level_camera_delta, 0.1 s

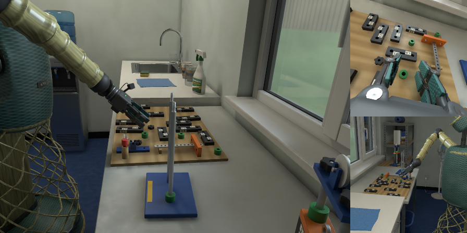R -117 397 1020, 75 66 5, 7 -1 -100, 46. Base. Camera 494, 1 35 94, 100 -4 0

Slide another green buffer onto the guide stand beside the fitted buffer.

R507526499 B500500500
